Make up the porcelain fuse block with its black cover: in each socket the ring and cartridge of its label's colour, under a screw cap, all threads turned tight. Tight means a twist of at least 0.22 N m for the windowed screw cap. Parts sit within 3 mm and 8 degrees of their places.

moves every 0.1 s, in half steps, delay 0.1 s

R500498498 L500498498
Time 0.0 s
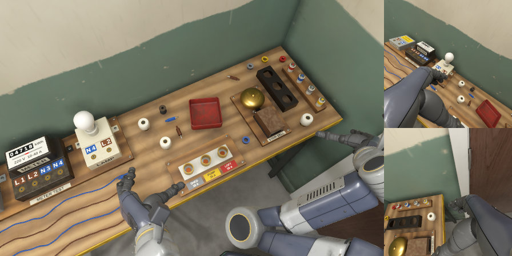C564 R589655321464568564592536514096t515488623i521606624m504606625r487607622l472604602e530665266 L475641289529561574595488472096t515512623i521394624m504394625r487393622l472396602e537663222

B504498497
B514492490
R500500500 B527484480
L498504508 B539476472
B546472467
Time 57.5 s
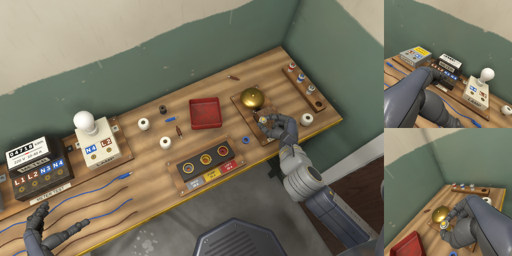C564 R547676340441555559571501570006t515533624i515563625m507545563r490542556l478542551e608663233 L416668274528557577594500466096t515512623i521394624m504394625r487393622l472396602e494676214

R410504454500486502500
R410508454502486502500
R410512454502486500500
R413516455500486500500
R424524461500488502500
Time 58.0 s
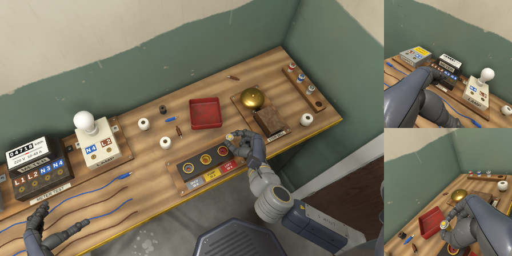C564 R521678327433554552562501579006t515533624i515563625m507545563r490542556l478542551e606669244 L415668274528557577594500466096t515512623i521394624m504394625r487393622l472396602e494676214

R438530466500490502500
R460532477
R480528488500496500500
R495516495
R500504498
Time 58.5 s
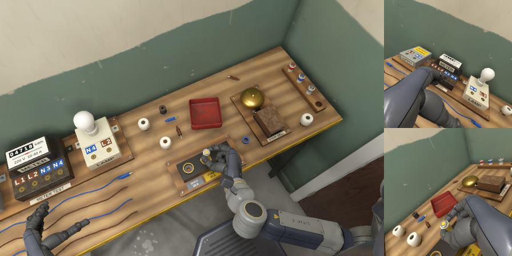C564 R506686319430553547556501583006t515533624i515563625m507545563r490542556l478542551e601673254 L415668274528557577594500466096t515512623i521394624m504394625r487393622l472396602e494676214

hold
hold
R504512499
R505524497500498502500
R505524497
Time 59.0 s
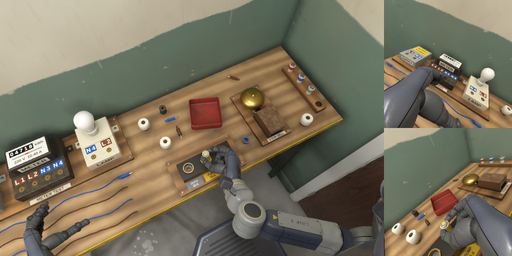C564 R506688319429553546555501583006t515533624i515563625m507545563r490542556l478542551e601673253 L415668274528557577594500466096t515512623i521394624m504394625r487393622l472396602e494676214

R504516499500500502500
R502510500
hold
hold
R502506498t503523491i504478491r500501500
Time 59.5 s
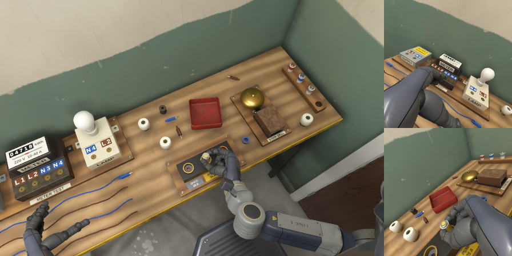C564 R506691319428553546555502583006t515533624i515563625m507545563r490542556l478542551e602672252 L415668274528557577594500466096t515512623i521394624m504394625r487393622l472396602e494676214

R503510497t504530487i506470487
R501514496t504531486i506469486
R499518496t503532486i506469485
R499518496
R499520494
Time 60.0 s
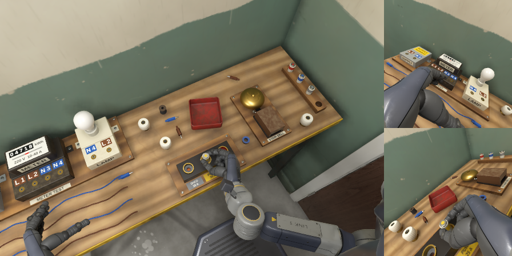C564 R506693319428552547555501583005t517533624i516562625m507545563r490543556l478542551e602672252 L416668274528557577594500466096t515512623i521394624m504394625r487393622l472396602e494676214

R499524494
R499524496
R499522496
R499518496
R500508498
